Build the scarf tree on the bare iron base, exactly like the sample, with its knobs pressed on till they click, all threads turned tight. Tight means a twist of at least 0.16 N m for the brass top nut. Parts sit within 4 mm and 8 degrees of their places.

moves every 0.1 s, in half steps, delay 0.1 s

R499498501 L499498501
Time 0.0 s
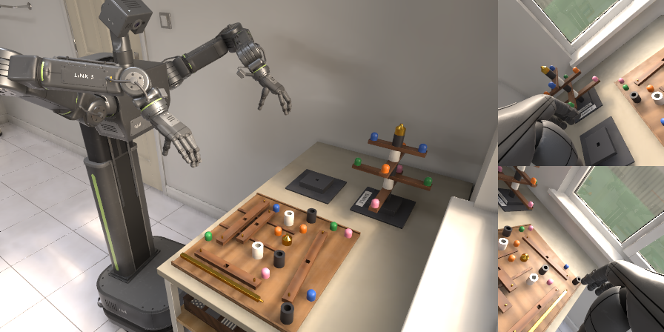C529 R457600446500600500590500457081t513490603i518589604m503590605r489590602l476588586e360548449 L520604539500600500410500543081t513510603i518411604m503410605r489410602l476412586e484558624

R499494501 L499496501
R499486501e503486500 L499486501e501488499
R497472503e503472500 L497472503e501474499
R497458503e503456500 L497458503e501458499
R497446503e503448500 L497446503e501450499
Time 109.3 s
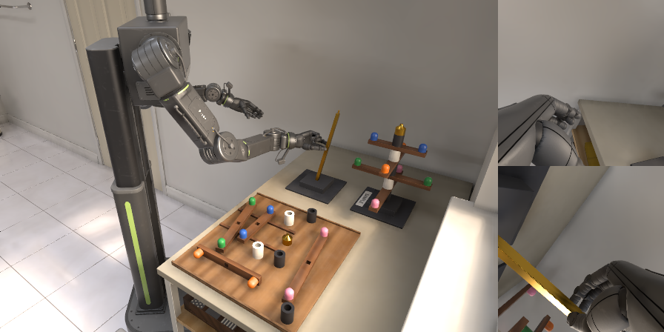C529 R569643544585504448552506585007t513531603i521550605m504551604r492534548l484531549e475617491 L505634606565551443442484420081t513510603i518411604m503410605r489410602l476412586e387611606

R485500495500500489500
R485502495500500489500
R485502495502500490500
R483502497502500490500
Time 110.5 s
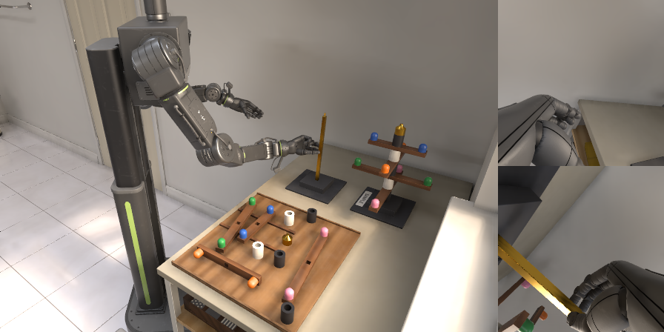C529 R563646543585493448552498585007t513531603i521550605m504551604r492534548l484531549e473618490 L505634606565551443442484420081t513510603i518411604m503410605r489410602l476412586e387611606

R497512497
hold
hold
hold
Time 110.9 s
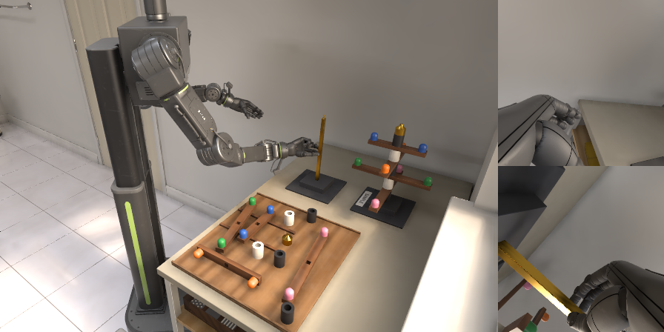C529 R563648543585493448552498585007t513531603i520550605m504551604r492534548l484531549e473618491 L504634606565551443442484420081t513510603i518411604m503410605r489410602l476412586e387611606

hold
R499502499t502516493i498490496m500494497l500499501
Rt501506498i499496499m500498499
Rt500499500i500501500m500501500l500501500
Rl500501499
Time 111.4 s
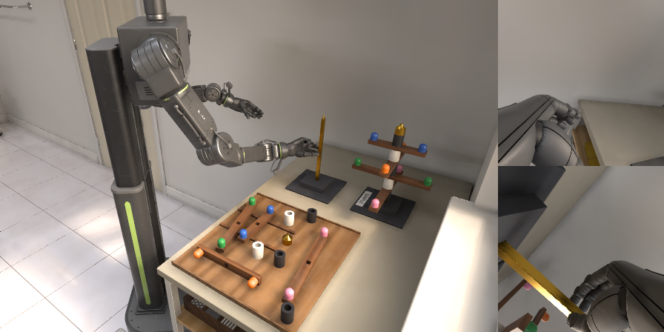C529 R563648543585493448552498585008t512530604i520550605m504551604r492534548l484530550e473618491 L504634606565551443442484420081t513510603i518411604m503410605r489410602l476412586e387611606

Rt501499500i500502500m500502500
Rt501498500i500502500m500503500
Rt501494500i500506500m500505500r500500501l501500500
R499498499t500488501i500511500m500511501r500500503l500501501
R499498499501500499500t500484501i500515500m500515501r500499503l500501500
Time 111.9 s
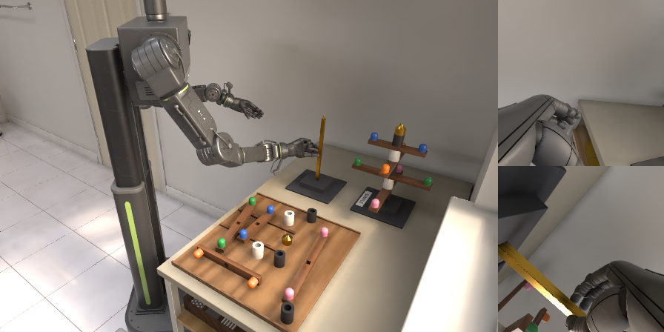C529 R563648543585493448552498585017t513526604i520555605m504556604r492535548l483531549e473618491 L505634606565551443442484420081t513510603i518411604m503410605r489410602l476412586e387611606

Rt500485501i500514500m501514501r500499506
Rm501508500l500501500
Rt500494500
hold
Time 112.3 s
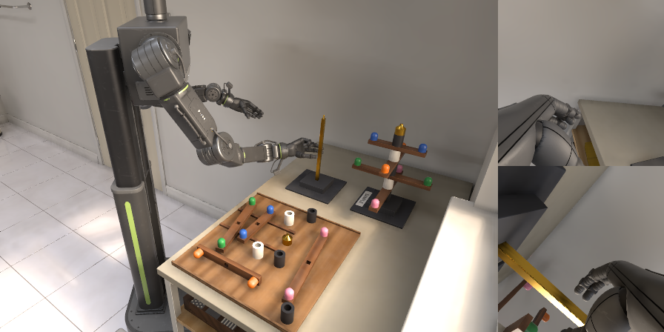C529 R563648543585493448552497585048t513510605i520570605m505571605r492533554l483532549e473618492 L505634606565551443442484420081t513510603i518411604m503410605r489410602l476412586e387611606

Rr499500501l500500501
R494498500
R477500511
R453502520
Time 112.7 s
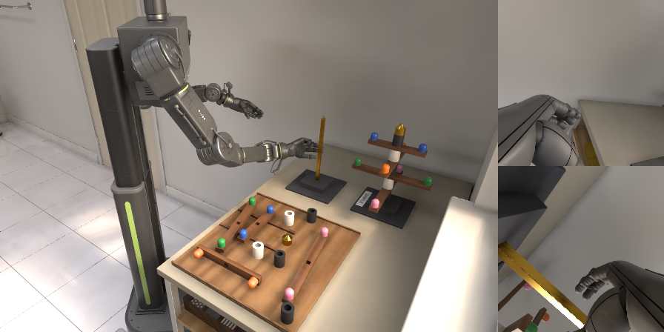C529 R563648543585493448552497585050t513508605i520571605m505571605r491533555l482532550e473618492 L505634606565551443442484420081t513510603i518411604m503410605r489410602l476412586e387611606

R435502504504504507500
R431498477509506516500
R440496454516510526500
R452494446520512530500
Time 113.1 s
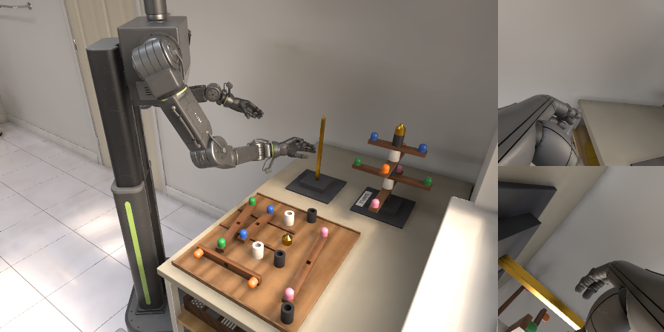C529 R554649544584498447553497585050t513508605i520571605m505571605r491533555l482532550e467621489 L505634606565551443442484420081t513510603i518411604m503410605r489410602l476412586e387611606

R465494448524514535500
R470496451524516535500
R474496455527516535500
R474496458527516535500
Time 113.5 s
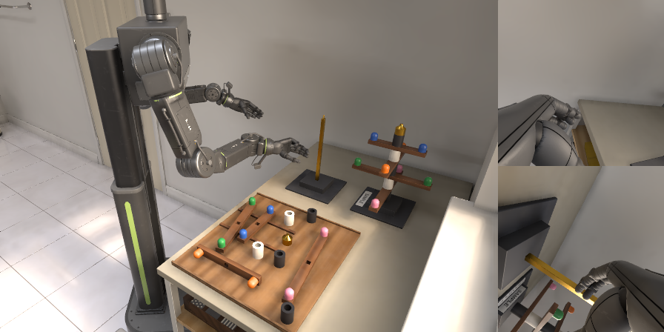C529 R547649535579521442560498580050t513508605i520571605m505571605r491533555l482532550e458624481 L504634606565551443442484420081t513510603i518411604m503410605r489410602l476412586e387611606

R477496458529516533500
R480496458529516533500
R483498458530516532500
R486498459530516532500
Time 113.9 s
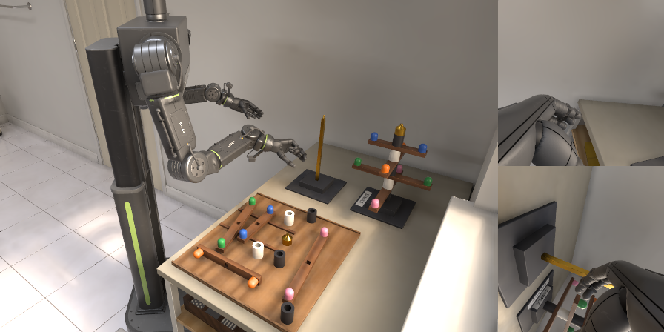C529 R542649527564549441568498573050t513508605i520571605m505571605r491533555l482532550e452625477 L504634606565551443442484420081t513510603i518411604m503410605r489410602l476412586e387611606

R487500457532516531500
R488500459532516531500e495498477
R490502457533516529500e498498474
R493502457533516529500
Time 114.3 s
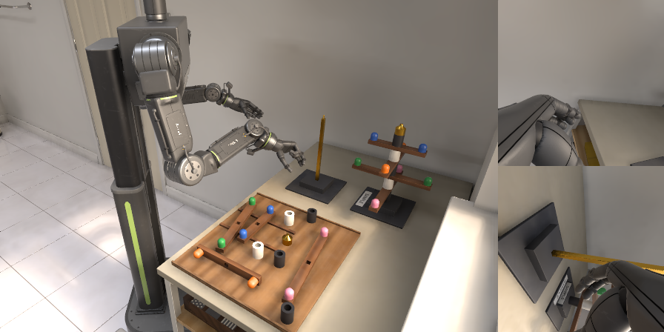C529 R540650521550568446574498567050t513508605i520571605m505571605r491533555l482532550e451625474 L504634606565551443442484420081t513510603i518411604m503410605r489410602l476412586e387611606

R496504455535516528500
R498504455536516527500
R503506456536516527500
R504506455537516525500
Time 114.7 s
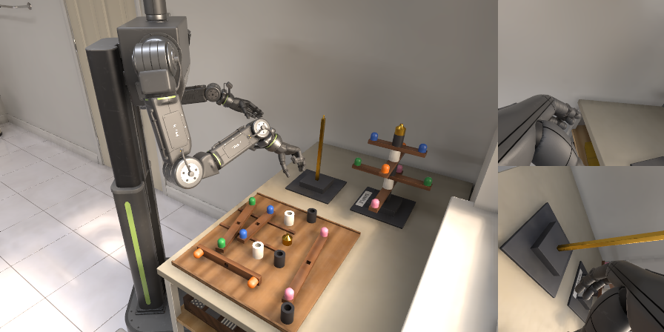C529 R539651514533585458581498559050t513508605i520571605m505571605r491533555l482532550e451625470 L504634606565551443442484420081t513510603i518411604m503410605r489410602l476412586e387611606

R507506455537516525500
R510508455539516524500
R513510455539516524500
R514510454540516522500
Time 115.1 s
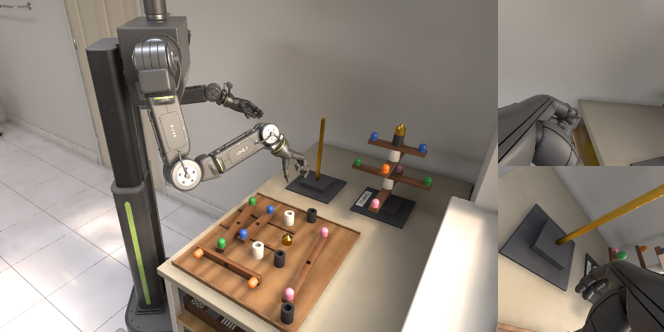C529 R539653508516596476586499551050t513508605i520571605m505571605r491533555l482532550e451624466 L504634606565551443442484420081t513510603i518411604m503410605r489410602l476412586e387611606

R516510452539516521500
R517510454540516520500
R518512452540516520500
R520514451541518517500
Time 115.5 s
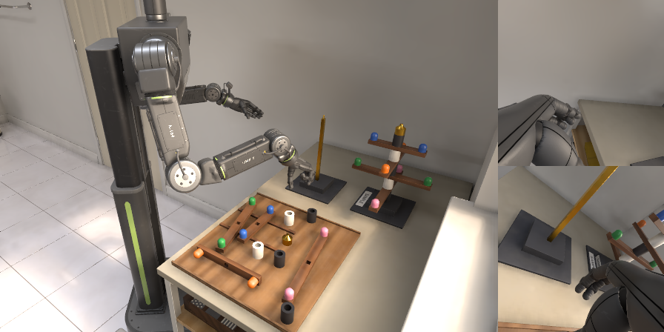C529 R542656500500600501591499541050t513508605i520571605m505571605r491533555l482532550e453622461 L505634606565551443442484420081t513510603i518411604m503410605r489410602l476412586e387611606

R521514450541518517500
R524516450542516515500
R528518446542516515500
R531520443542516513500
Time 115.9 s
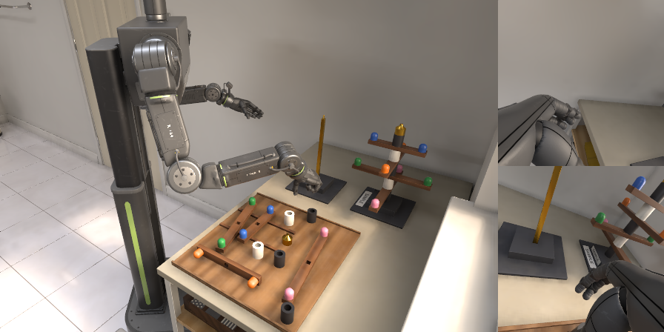C529 R545658493492597523594500533050t513508605i520571605m505571605r491533555l482532550e455621459 L505634606565551443442485420081t513510603i518411604m503410605r489410602l476412586e387611606

R530526444531514509500
R527532450521508505500
R518526467
R509514483503502500500
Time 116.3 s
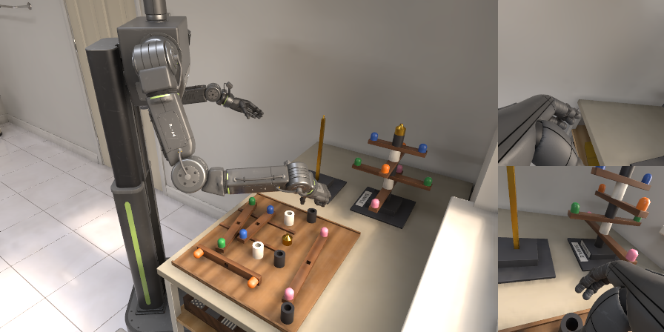C529 R551663483489589544597500526050t513508605i520571605m505571605r491533555l482532550e461619457 L505634606565551443442485420081t513510603i518411604m503410605r489410602l476412586e387611606

hold
hold
hold
hold
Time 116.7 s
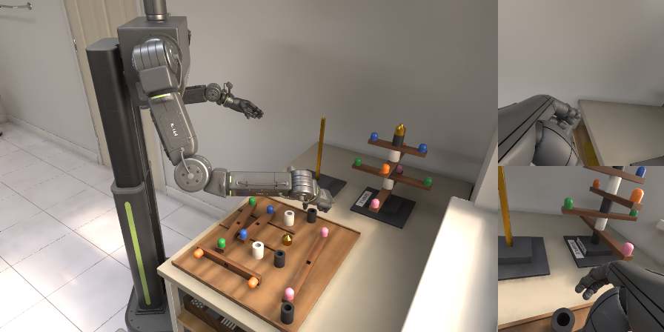C529 R552664482489589544597500525050t513508605i520571605m505571605r491533555l482532550e461619457 L505634606565551443442484420081t513510603i518411604m503410605r489410602l476412586e387611606

hold
R499502501
hold
hold
R499498501
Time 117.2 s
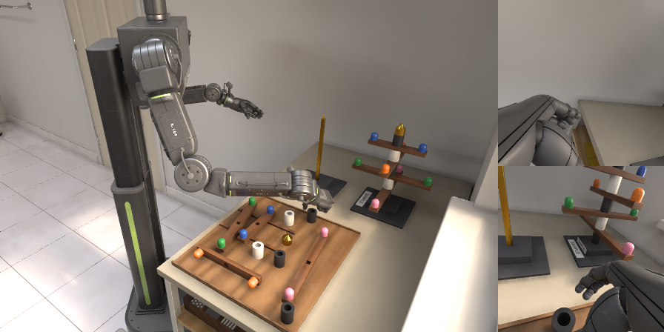C529 R552664482489589544597500525050t513508605i520571605m505571605r491533555l482532550e461619457 L505634606565551443442485420081t513510603i518411604m503410605r489410602l476412586e387611606

R499498501
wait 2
R497516506t500504500i499495500m500495500
R497534511
R495548515m500495500
R495550515t500504500i500495500m500495500
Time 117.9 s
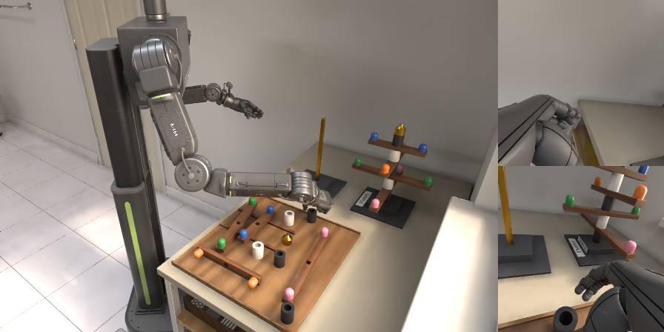C529 R552668484489589544597500525043t513511605i520567605m505567605r491533555l482532550e462619459 L505634606565551443442485420081t513510603i518411604m503410605r489410602l476412586e387611606

R497540511t500504500i500495500m500495500
R496526507i500495500m500495500
R497512503t500504500i500495500m500495500
Rt500505500i500495500m500495500
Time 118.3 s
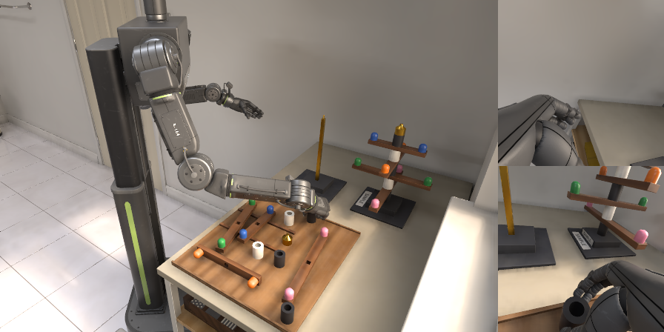C529 R552675485489589544597500525034t513514605i520561605m505561605r491533555l482532550e462620461 L505634606565551443442484420081t513510603i518411604m503410605r489410602l476412586e387611606

Rt500505500i500495500m500495500
Rt500505500i500494500m500495500
Rt499501500i500494500m500499500
Rt500506499i500498499m500498499
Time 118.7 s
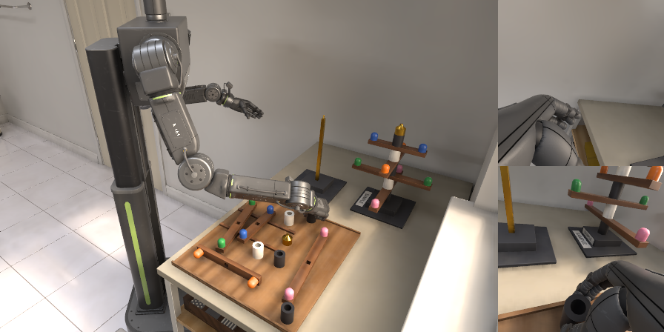C529 R552675485489589544597500525027t513517605i520557606m505557606r491533555l482532550e462620461 L505634606565551443442484420081t513510603i518411604m503410605r489410602l476412586e387611606

Rt500513497i499496498m500496498r500501499l500501499
R497498500t502519495i499494498m500493497r500500497l501500498
R497488500t502519495i499492498m500492497
R497476500i499491498m499491497r500500498l501500498
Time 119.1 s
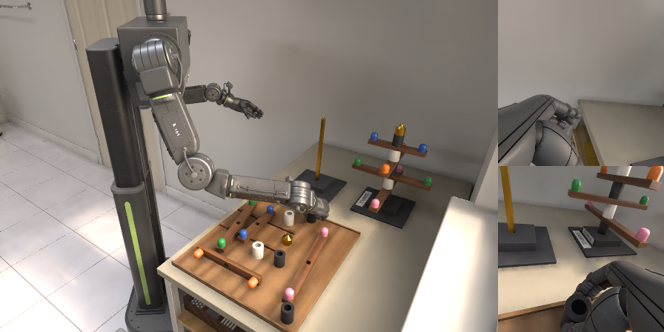C529 R552675486489589544597500525025t513519605i520556605m505557605r491534554l482533549e462620461 L505634606565551443442484420081t513510603i518411604m503410605r489410602l476412586e387611606

R497464500m499490497r500500498l500500498
R500454503r500500498l500500498
R504442521500502500500t500517496r500500498l500500498
R509428541500504500500
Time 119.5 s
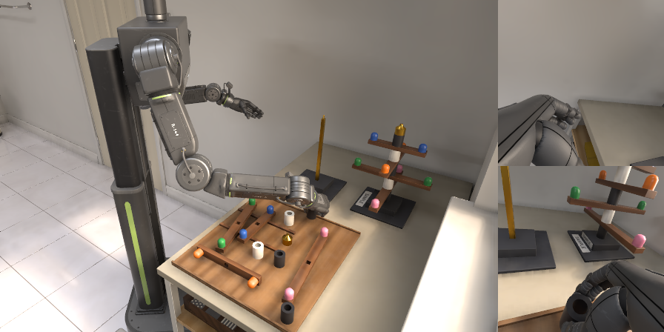C529 R551670486489589544597500525023t514520605i520555605m505556605r491533551l482533547e461620460 L505634606565551443442484420081t513510603i518411604m503410605r489410602l476412586e387611606

R511414561500510500500r500501498l501501498
R515400571500514500500e505508531
R515390574501520499500e510508540
R516386573501522499500t500518495r500501498l500501499e518506546
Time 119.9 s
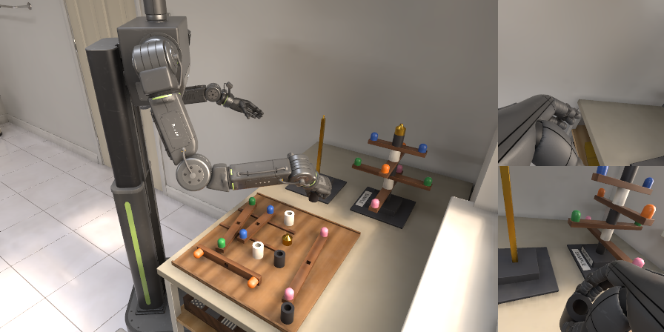C529 R554657494491589544598500520023t514519605i520555605m505556605r492534549l483533545e461620462 L505634606565551443442485420081t513510603i518411604m503410605r489410602l476412586e387611606

R514384570501524499500e526498533
R514384570500524500500e538490519
R514384570501526501500e549480503
R514386570501526501500r500501499l500501499e563468490
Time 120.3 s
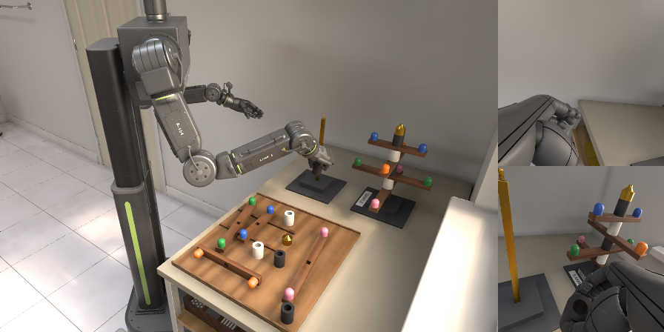C529 R557635508498589545600500505023t513520605i520555605m505556606r492535548l482534544e467619468 L505634606565551443442484420081t513510603i518411604m503410605r489410602l476412586e387611606

R513388573503526500500e574458485
R516390575501524499500e587446487
R516392581501520499500e604422470
R516398581501518499500e619388454
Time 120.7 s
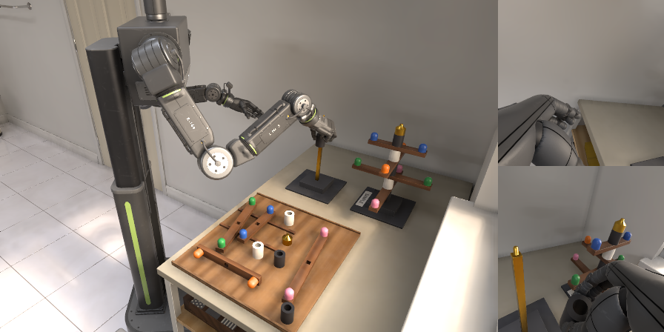C529 R560616521505589545599500490023t513520605i520555605m505556606r492536547l482535543e481611465 L505634606565551443442485420081t513510603i518411604m503410605r489410602l476412586e387611606

R515414568500514500500e609380455
R513434551501510501500e584392470
R506460530e550430486
hold
